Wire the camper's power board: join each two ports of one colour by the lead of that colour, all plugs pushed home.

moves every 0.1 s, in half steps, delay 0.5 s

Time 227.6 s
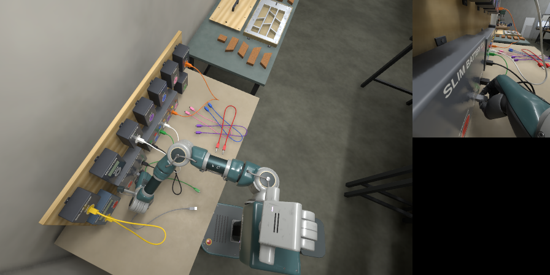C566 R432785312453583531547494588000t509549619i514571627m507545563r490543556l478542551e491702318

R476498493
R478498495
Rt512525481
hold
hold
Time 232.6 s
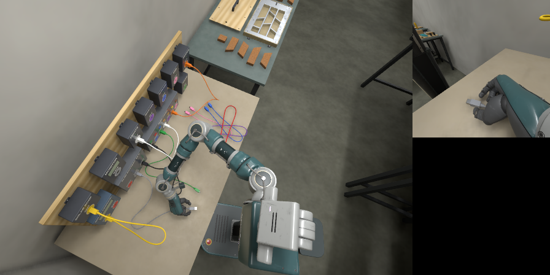C566 R503796273563578501501500400014t515527624i515568625m507543574r490540566l479539559e513714348

hold
Rt500502500i500498500
Rt500505500i500495500
R501498498
Rt500505500i500495500
Rt500504500i500495500
Rt500504500i500495500
Rt500504500i501495500
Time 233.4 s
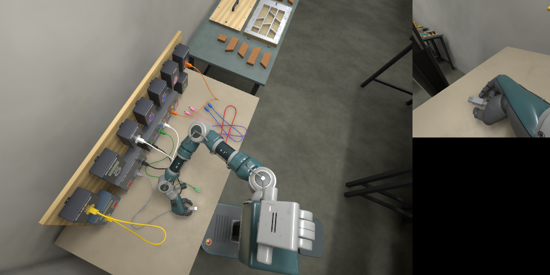C566 R505799273563578501501500400014t515527624i515568625m507543574r490540566l479539559e513716348

Rt500505498i501494498
Rt501518493i503482492m500500498r500500498l500500498
Rt503530486i505471485m500500497r500500497l501500497
Rt504533484i506469484m500500497
Rm500500497r500500497l501501497
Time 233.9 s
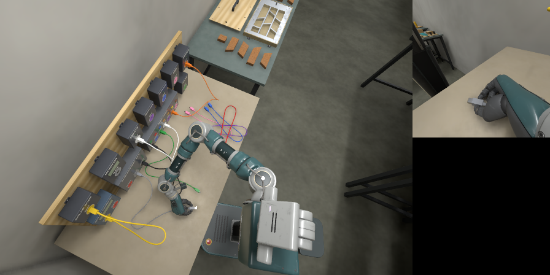C566 R505799273563578501501500400004t515533624i515561626m507544574r490540566l479539559e513716348

Rm500500497r500500497
Ri506469483m500500497l500501498
Rt505531485m500500497r500500497l500500498
hold
Rm500500497r500501497l500501498
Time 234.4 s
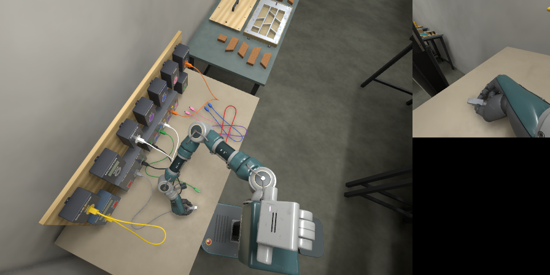C566 R505799273563578501501500400000t515536624i517558625m507544571r490540563l479539557e513716348

hold
Rm500500497r500501498
Rm500501498l500501499
hold
Rm500501499r499501499
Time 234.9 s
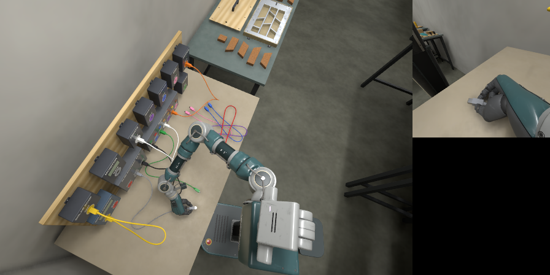C566 R505799273563578501501500400000t515536624i516558625m507544567r490540560l479540554e513716348

R501498498
R501488498
R502474500500498500500
R503450503500490500500
R500432508500478500500
R499420515500464500500
R499418521500452500500
R500420527502444500500
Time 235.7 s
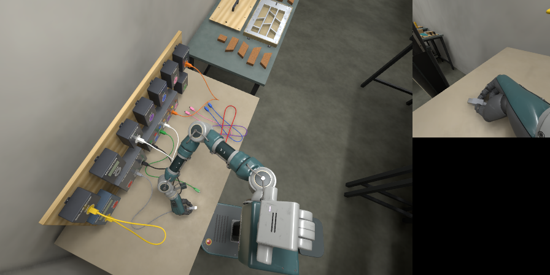C566 R505797273563578501501500400001t515536624i516558625m507545563r490542556l478542551e513715348

R501424531502440500500
R499426529502438500500
R496428528501438498500t506531485r500501499
R493432524501438498500
R489436523502436500500e473454461
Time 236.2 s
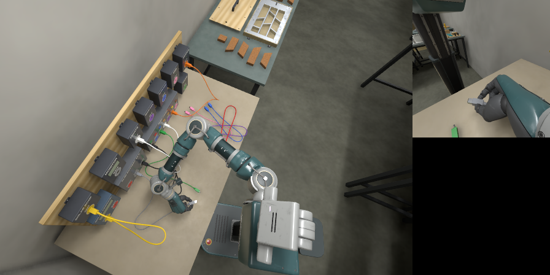C566 R504778279559578519531500405001t515536624i516558625m507545563r490542556l478542551e510705348

R480442519500436500500e474450459
R475444514500436500500e474438449
R470448511502434500500e478416439
R465452510502434500500e485408436
R463454511502436500500e495418442
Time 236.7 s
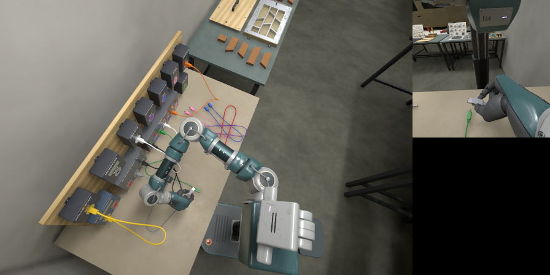C566 R502759288539578549578500438001t516536624i516558625m507545563r490543556l478542551e503694340

R464454512502436500500e503426452
R462454513500436500500e513426458
R457454510500436502500e520424461
R448458506500438502500e521436466
R437460504502440500500e519458483
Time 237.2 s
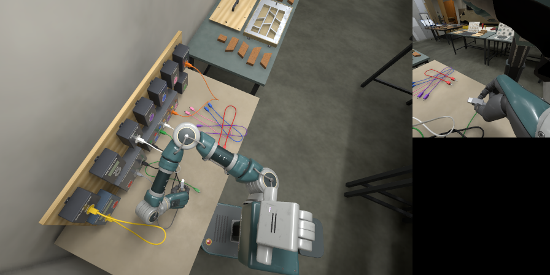C566 R493746293508578562599500488001t516536624i516558625m507545563r490543556l478542551e497674326

R427466503502442500500e514478497
R420470500500446500500e511486504
R413474498500450500500e507492503
R411480496500454502500e503498503
R409486498500460502500e499504504
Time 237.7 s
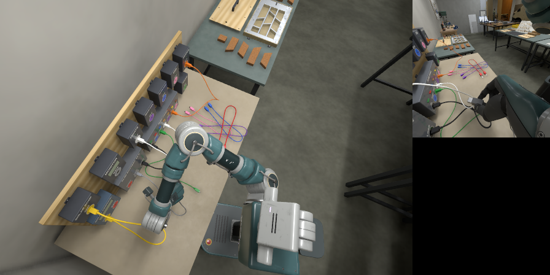C566 R477733296468578554586500551001t516536624i516558625m507545563r490543556l478542551e501654315

R415492503500468502500
R429500510500480502500e491522512
R446506515500488500500e489526513
R463508511
R481504505
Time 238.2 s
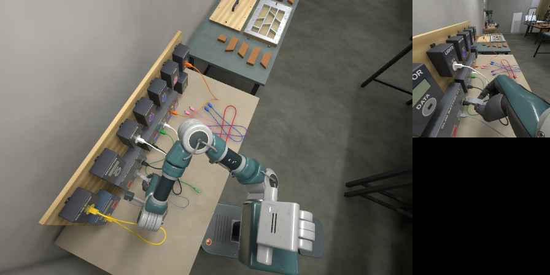C566 R453726296447578534553500585001t516536624i516558625m507545563r490543556l478542551e504650315

R494502499
R501500498500500502500
hold
hold
hold
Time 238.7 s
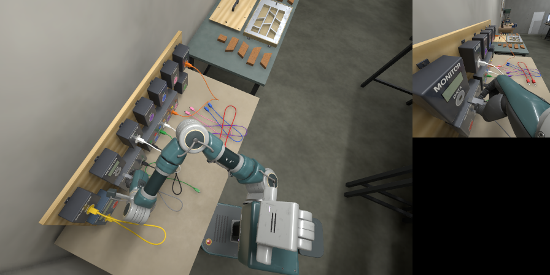C566 R437727299443578526541499591001t516536624i516558625m507545563r490543556l478542551e502654317

hold
hold
hold
hold
R492496500497506495500
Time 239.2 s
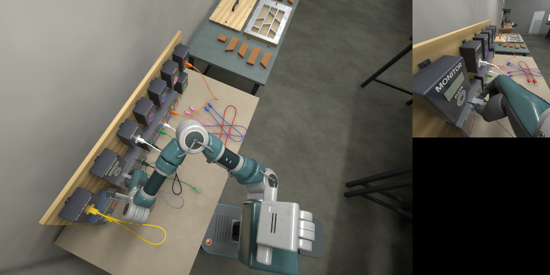C566 R436727299443578526541500591001t516536624i516558625m507545563r490543556l478542551e502655317

R484494502495512489500
R484494502498510490500
R488496503
R492498502500502498500
R492498502
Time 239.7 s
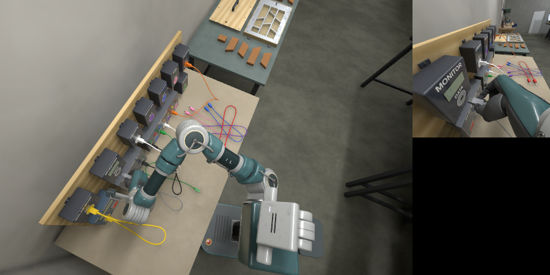C566 R436727299443578526541500591001t516536624i516558625m507545563r490543556l478542551e502655317

R492498500
R492498500
R496498499
hold
hold
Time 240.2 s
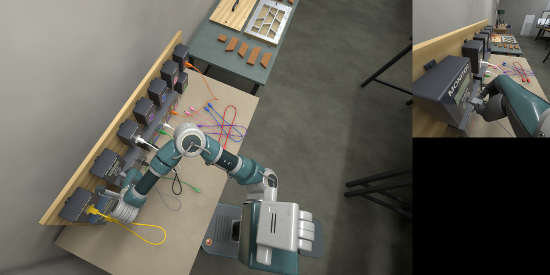C566 R432727300450582528547499588001t516536624i516558625m507545563r490543556l478542551e500657315

hold
hold
R493500497500502502500t505536480i508465479
R489500496500504502500t506539477i509462476
R487502497500504502500t506540477i509461475
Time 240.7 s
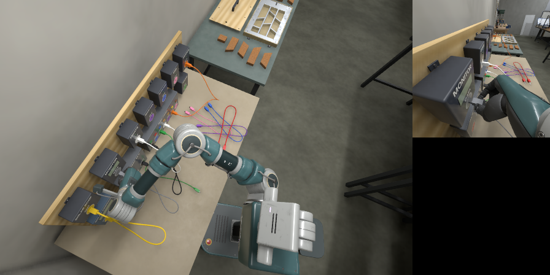C566 R431726301450582528547499588001t516536624i516558625m507545563r490543556l478542551e499657314

R485502497501502504500
R485502495t506538478i509459474
R483502496500500502500
Rt507535480i510456473
R487502497
Rt508532481i511454471
